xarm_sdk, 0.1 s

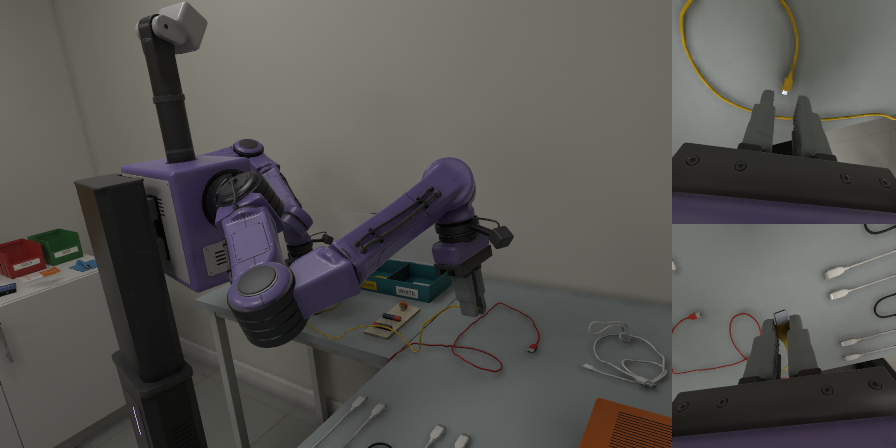R 269 -585 209, 7 -12 -99, -100 -4 -7, 14. L 317 -29 62, 6 -2 -100, -28 -96 0, 22. Base. Camera -336 -1012 573, 60 76 -26, 76 -64 -12
right.set_servo_cartesian([268.5, -585.0, 208.6, -176.1, -7.0, -88.2])
right.set_gripper_position(125)
left.set_servo_cartesian([316.5, -29.2, 61.9, 179.9, -3.7, -16.2])
left.set_gripper_position(203)
base.move(0.0, 0.0, 0.0)

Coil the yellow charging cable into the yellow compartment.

right.set_servo_cartesian([268.6, -584.9, 208.7, -176.1, -7.0, -88.2])
right.set_gripper_position(4)
left.set_servo_cartesian([317.4, -30.2, 58.0, 179.9, -3.2, -17.2])
base.move(0.1, 0.0, 0.0)
